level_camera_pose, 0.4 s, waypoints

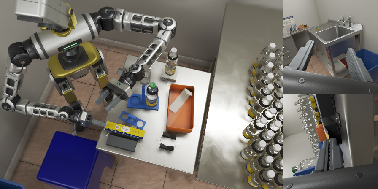R -200 1363 467, 95 18 -24, -17 98 4, 1. L -159 1038 443, -67 0 -75, -68 42 60, 60. Base. Camera 1393, 0 90 43, 100 0 0
R450841367595518476483598504001 L460760361433500425432542560060 B500500500

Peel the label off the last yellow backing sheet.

R450840367595518476483598504000 L460759361
